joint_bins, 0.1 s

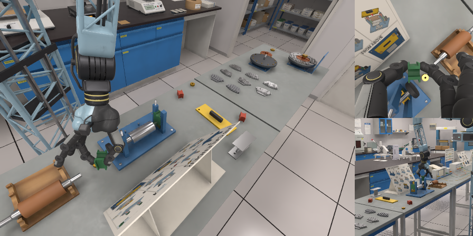R joints 19 70 -10 122 30 -28 118, 456 -333 146, 6 -43 -90, -98 -20 3, 22, tips 0 -24 176, 30 101 174, 0 21 178, -30 101 174. Torso joints 916. Camera 700 -562 626, -8 70 -71, 97 20 9

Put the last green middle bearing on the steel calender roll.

127 121 129 138 115 120 122 11 128 128 128 128 127 129 128 128 128 128 128 128 128
